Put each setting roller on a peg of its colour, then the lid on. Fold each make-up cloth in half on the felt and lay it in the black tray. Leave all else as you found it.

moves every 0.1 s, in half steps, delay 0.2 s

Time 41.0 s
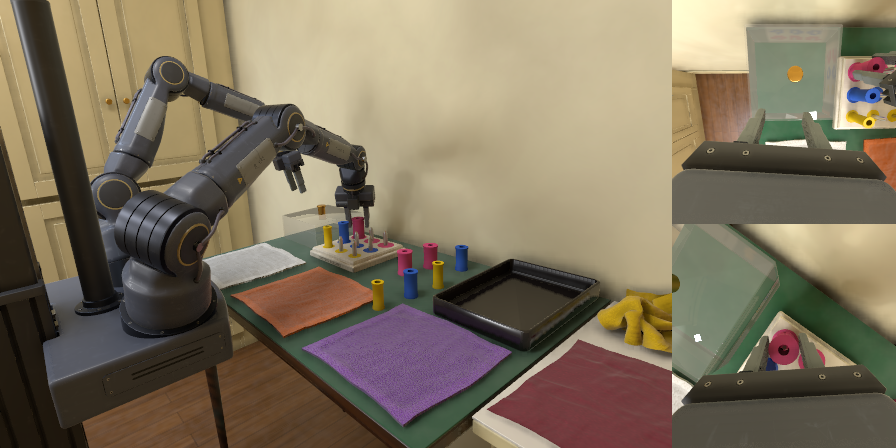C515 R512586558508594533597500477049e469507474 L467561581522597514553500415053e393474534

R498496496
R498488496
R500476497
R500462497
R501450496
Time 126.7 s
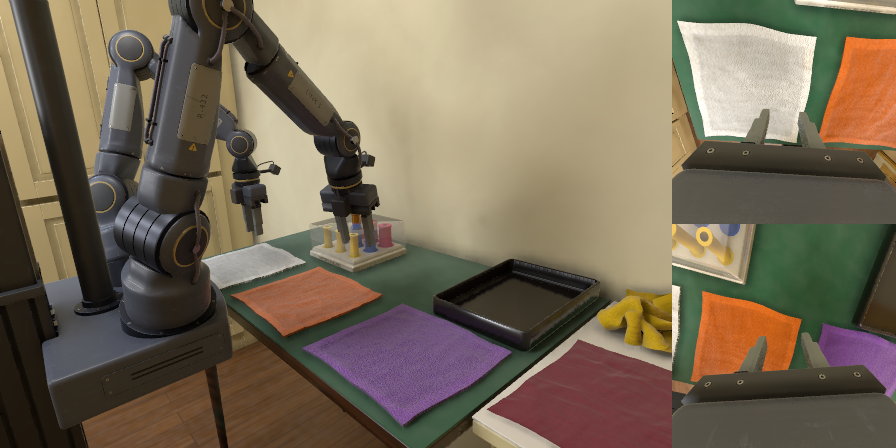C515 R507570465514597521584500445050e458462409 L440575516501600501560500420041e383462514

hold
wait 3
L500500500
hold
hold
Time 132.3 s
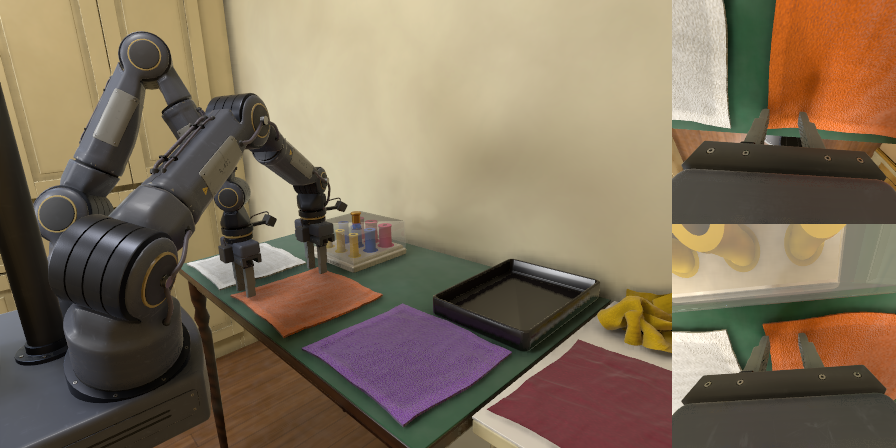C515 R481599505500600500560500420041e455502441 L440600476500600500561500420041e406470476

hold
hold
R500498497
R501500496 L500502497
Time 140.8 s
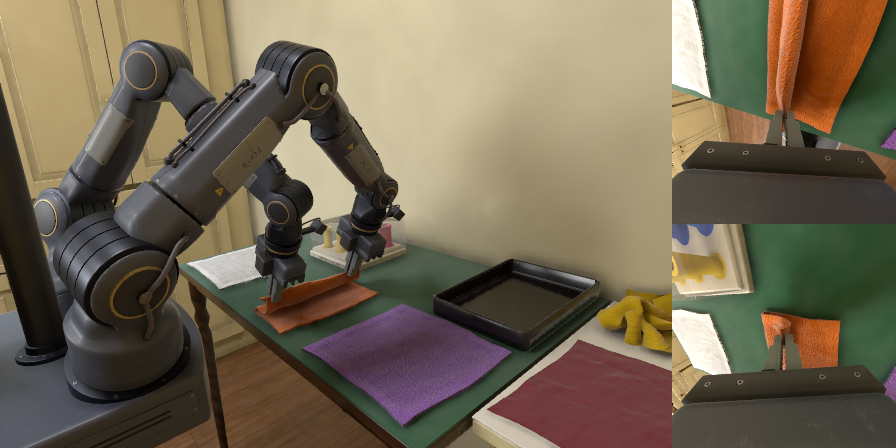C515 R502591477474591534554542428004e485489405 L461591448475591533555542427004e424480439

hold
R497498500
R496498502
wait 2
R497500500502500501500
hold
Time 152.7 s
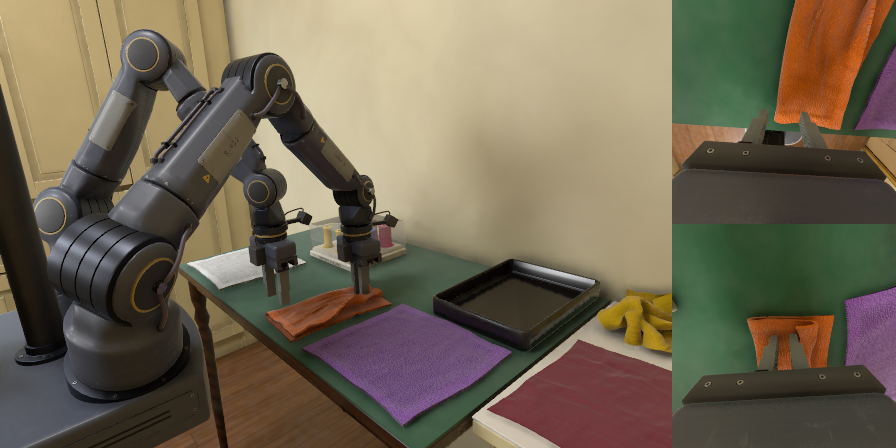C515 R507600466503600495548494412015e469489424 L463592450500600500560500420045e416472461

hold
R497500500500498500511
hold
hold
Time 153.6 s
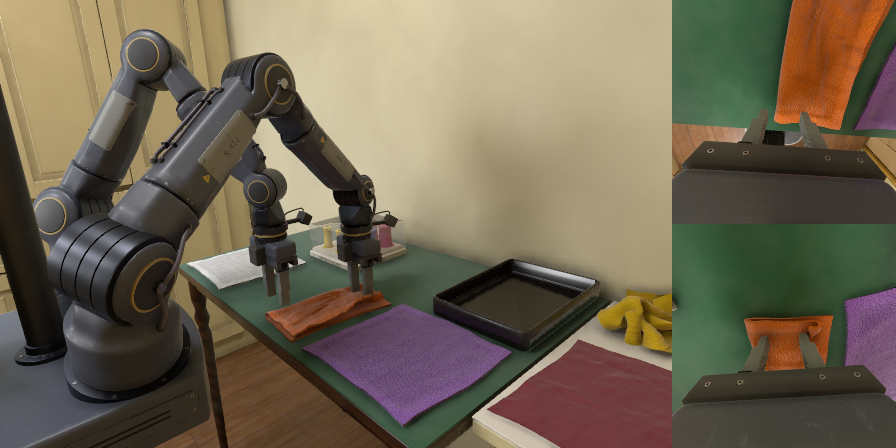C515 R507600466503600495549494413046e469489424 L463592450500600500560500420045e416472461

R497500500501500498511
hold
hold
hold
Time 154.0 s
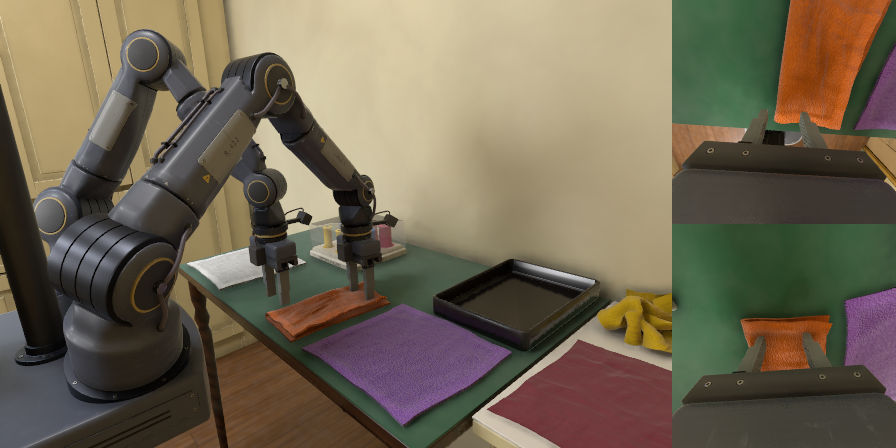C515 R507600466503600495548494413057e469489424 L463593450500600500560500420045e416472461

R497502500500500500511
hold
R497500500
hold
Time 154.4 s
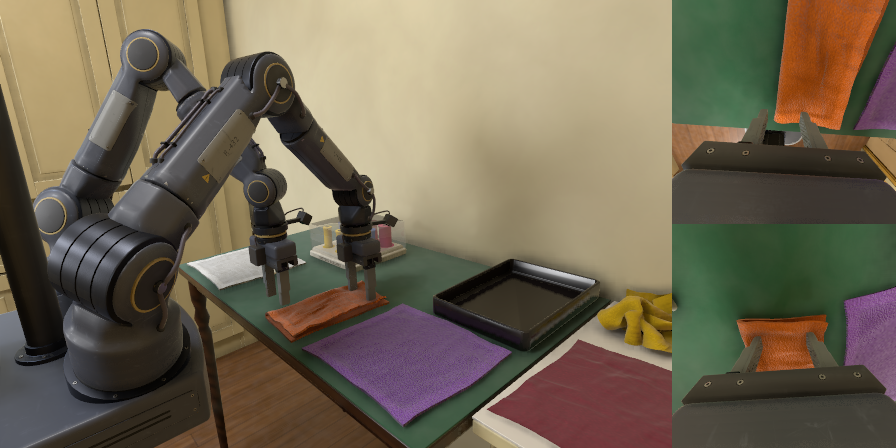C515 R507600466503600495548494413068e468489424 L463592450500600500560500420045e416472461

R497500500500500500511
hold
hold
hold
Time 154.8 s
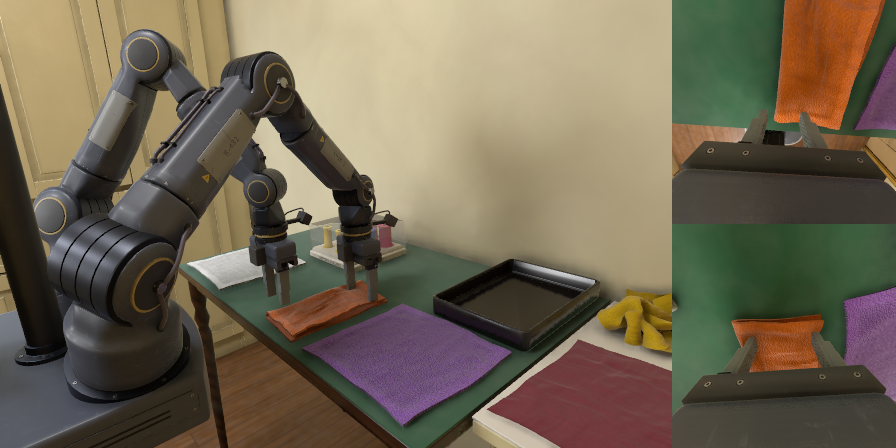C515 R507600466503600495548495413078e469489424 L463592450500600500560500420045e416472461

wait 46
R499496502 L497500500501500498500
R498488503
R496474505 L497502500501500498500
R495466506500500500493 L500502500502500497497
R493472512502496497500 L500504500504502495500
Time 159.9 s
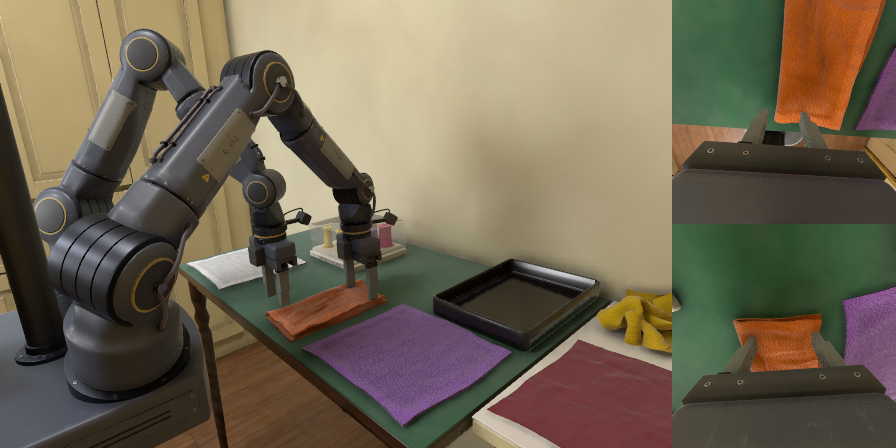C515 R507599466503600495548495413079e468488424 L463593450500600500560500420045e415472460

R491486518507492495500 L499506502505502494500
R489494527511488493500 L499510502505500494500
R487496533512488492493 L499510502506500492500
R487496533510488490500 L499510502506500492500
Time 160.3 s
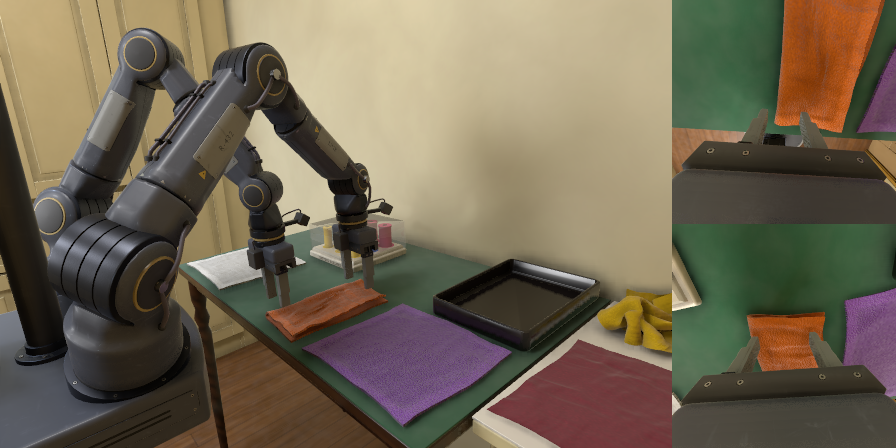C515 R506594469505600499552496414071e466486422 L463594450504600503560500420042e415472458

R486498530510488490493 L499510502506500492500
R488500524508490493500 L499510502505500494500
R492504517505494497493 L499508502505500494500
R494514511504498498500 L499506502504500495497
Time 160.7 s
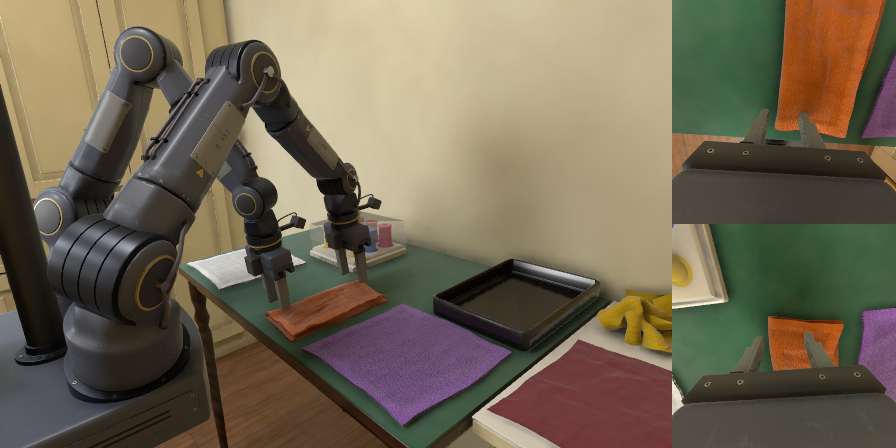C515 R503594476511599507559499419057e464484423 L463596451509599507560500420042e416472454

R495520506503500500493 L497504500502500497500
R496520502500500500500 L497502500502500497500
R498514499500500500497
L498500499
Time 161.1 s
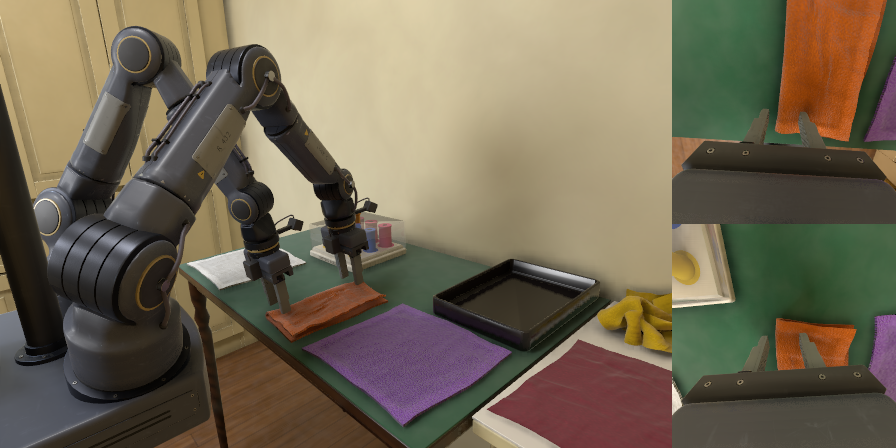C515 R503597478512599509560500420044e463486424 L463598451512599509560500420041e416472451

R498502499
hold
hold
hold
hold
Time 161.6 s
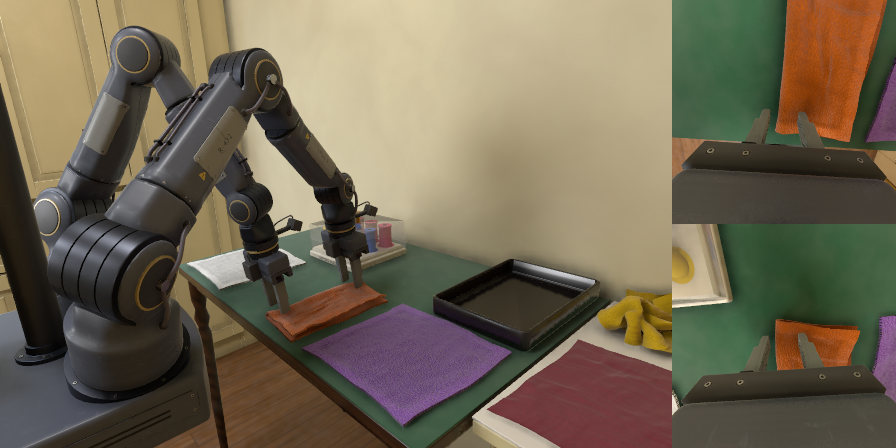C515 R503599478512599509560500420041e464487425 L463598451513599510560500420039e416472450

R498502499 L498504499
R498510499 L498512499
R498514499 L500514500
R500510500 L500508500
R500506500 L499504502
L499504502
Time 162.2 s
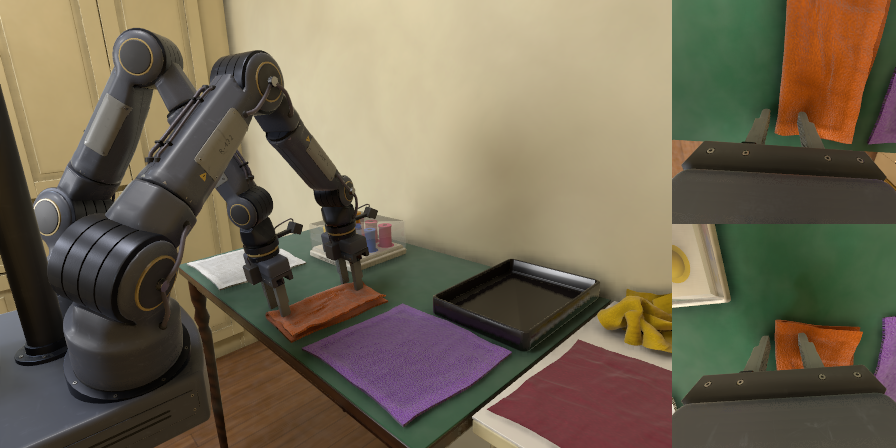C515 R503600478512599509560500420040e464488426 L463600451513599510560500420039e418473449

L500506500
hold
R500504500500500500495 L500504500500498500496
hold
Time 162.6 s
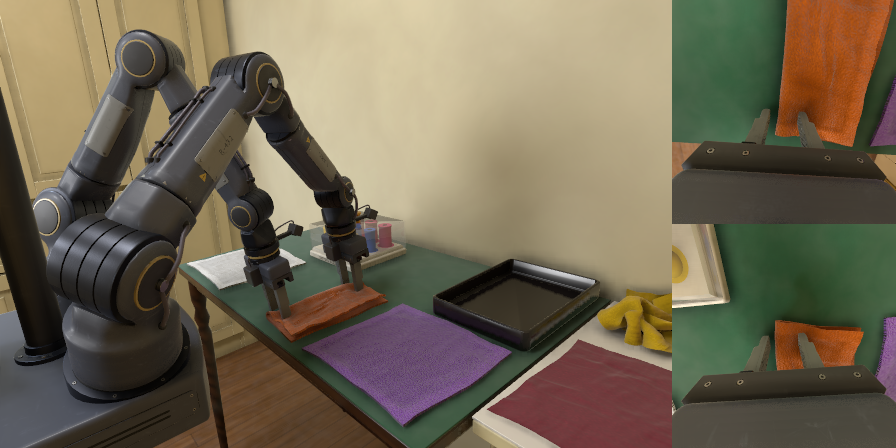C515 R503601478512599509560500420041e464488426 L463601451513599510560500420039e419474449

L500502500
hold
hold
hold
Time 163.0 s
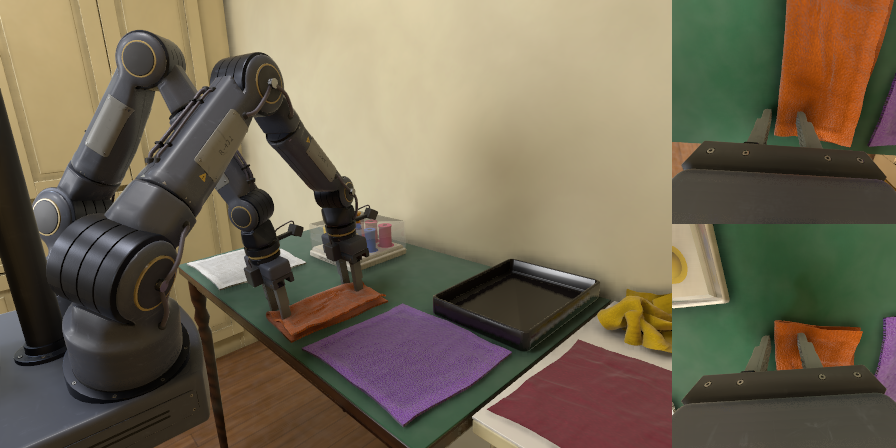C515 R503601478512599508560499420036e464488427 L463601451513599509560500420035e419474450

R497504500503500500495 L498504503503500500494
hold
R496502502502498501497 L496502502
R496504502
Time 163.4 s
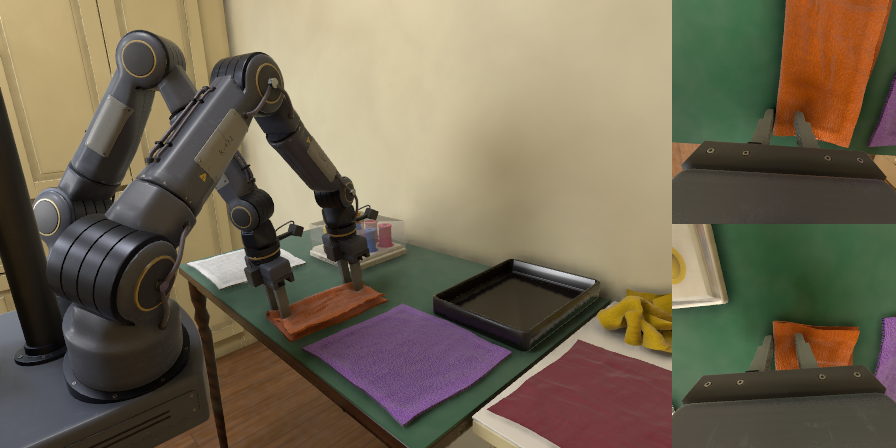C515 R503601478513599509560500420031e464488426 L463601451513599510560500420030e419474449

R496504502500500500497 L496504502500500500495
hold
L495502503502500501500
L496504502
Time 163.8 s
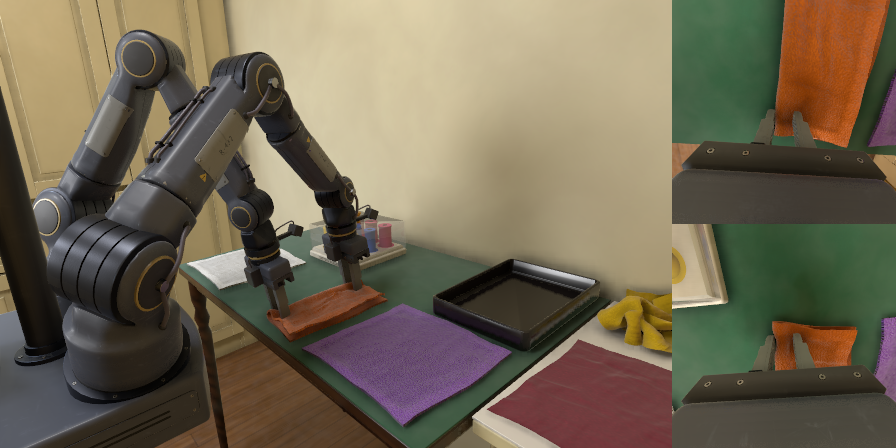C515 R503601478513599509560499420026e464488426 L464601451514599509560499420025e419474449

R496504502502500501494 L496504502502500501495
hold
hold
hold
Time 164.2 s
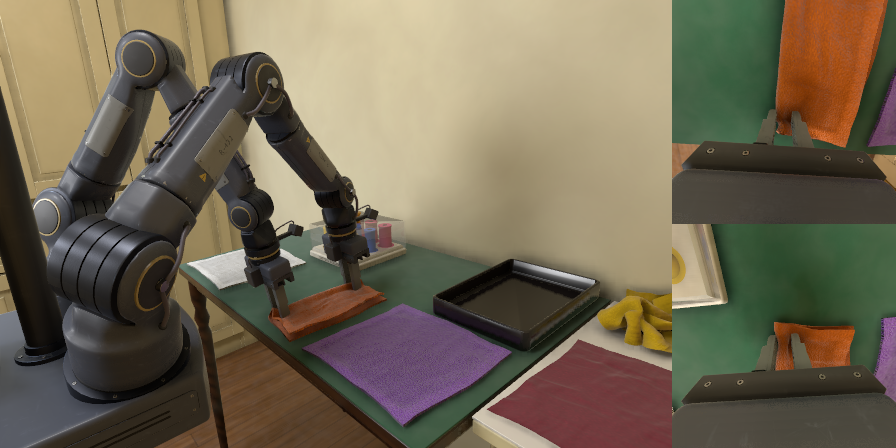C515 R503601478513599509560499420020e464488427 L464601451514599509560499420021e419474449

R495504503502500501495 L495504503502500501494
hold
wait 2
R496504502502498501494 L495504503502500501495
hold
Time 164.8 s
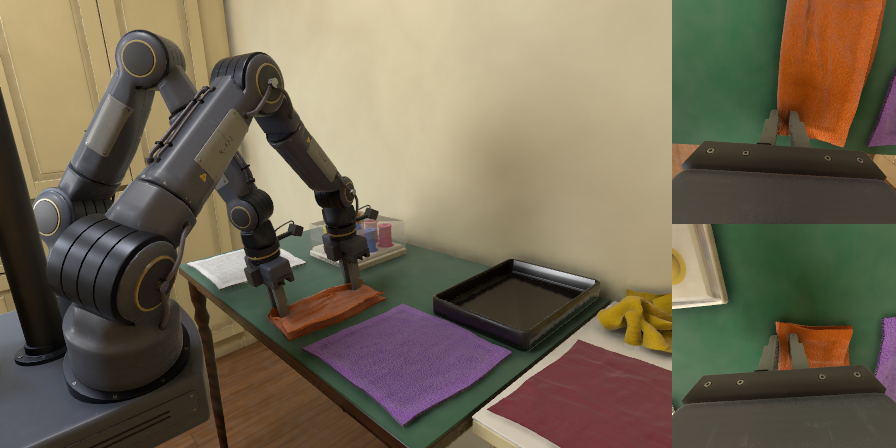C515 R503601478512599509560500420016e464488426 L464601451514599509560499420015e419474449

L495504503502500501497
hold
R496504502500500500496 L494504501502500501497
hold
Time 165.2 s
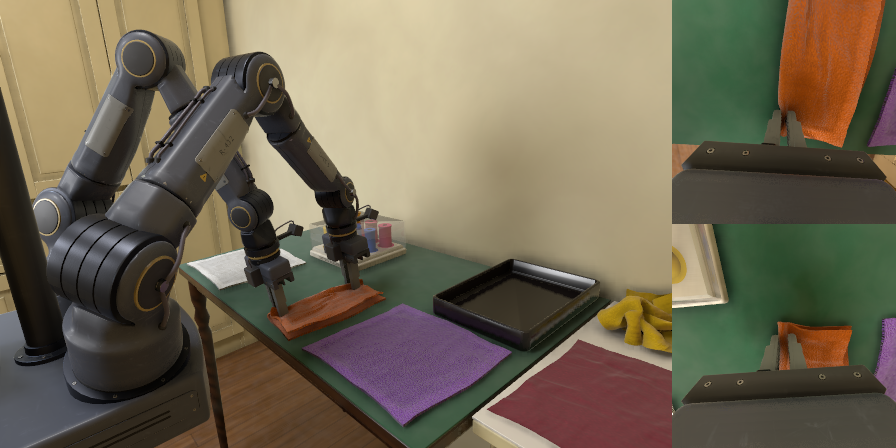C515 R503601478512599509560500420012e464488426 L464601451514599509560499420008e419474449

hold
hold
R496502502503500500497 L494504501500500503497
R496504502 L494504501500500503504
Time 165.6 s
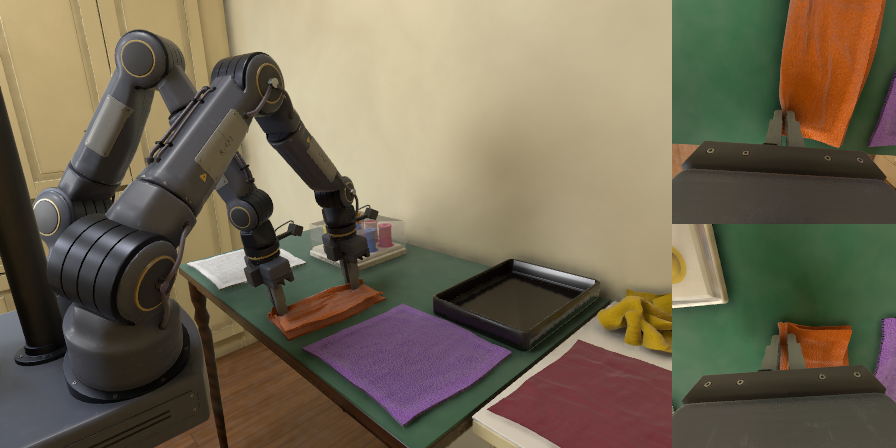C515 R503601478512599509560499420010e464488426 L464601451514599510560499420005e419474449

R496504502500500500497
hold
R496504502500500500497
R496504502502500501504
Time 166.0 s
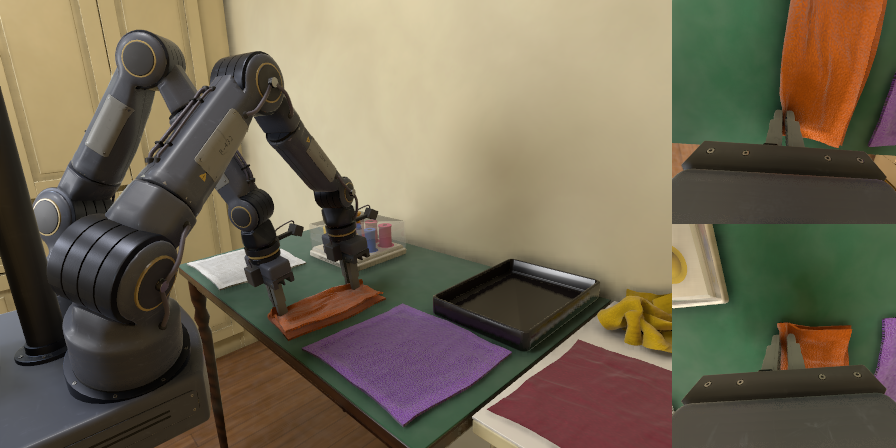C515 R503601478513599509560500420009e464488426 L464601451513599510560500420004e419474449

hold
hold
hold
hold
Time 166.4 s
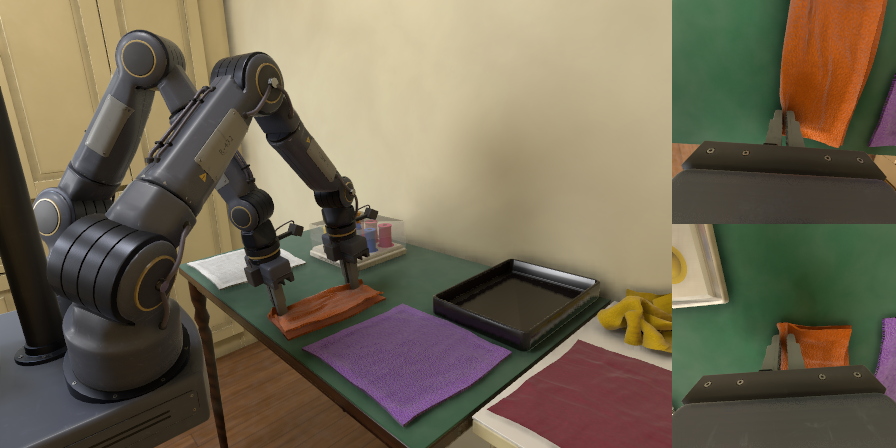C515 R503601478512599509560500420009e464488426 L464601451513599510560500420005e419474449

R497500500 L497500500
R497494500 L497494498
R498482499 L498484496
R500470497 L499472494
R502460494 L501460493
R505456491 L503454493500498500500
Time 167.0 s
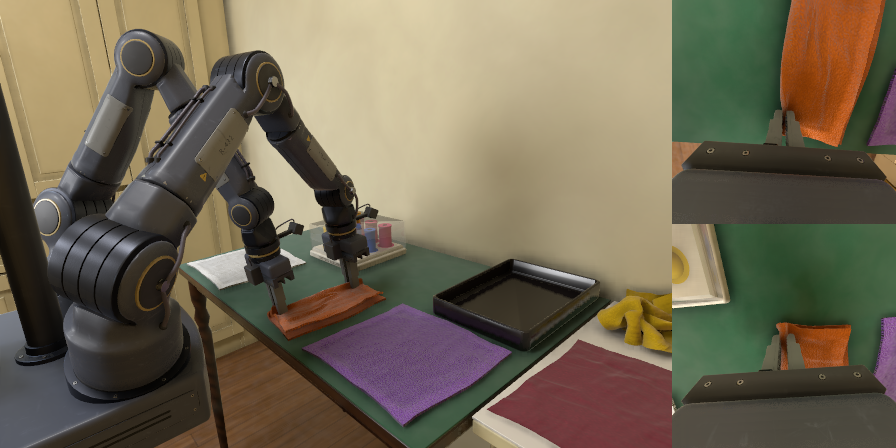C515 R503599478512599509560500420009e464487425 L464600451513599510560500420004e418473449

R507454491 L505454491
R509454489501500498500 L506454489
R512452489503500500500 L510452487497500498500
R512450484503500500500 L514452483494502498500
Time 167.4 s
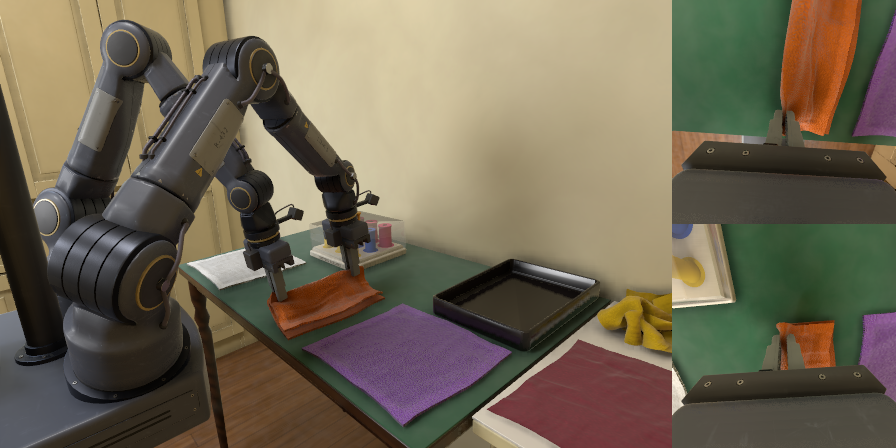C515 R504591477512599509560500420009e463483421 L464591450513599510560500420004e412469451

R517450482503500500500 L515450481493502497500
R519450479503500500500 L517448478494502495500
R522450479 L520450478494500495500
R523450480503500500500 L525452479494500495500
